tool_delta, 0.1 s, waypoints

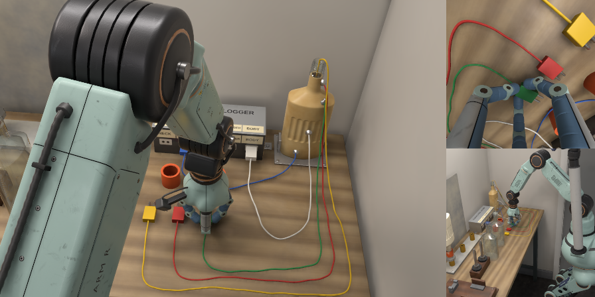R -11 758 546, 0 100 3, -2 -3 100, 15, tips 0 -11 142, 17 4 144, -18 5 145. Base. Camera 776, 2 71 71, 100 -3 0

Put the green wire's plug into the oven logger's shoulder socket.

R495517460500500500485t500515491i472489481m529488481 B501500500
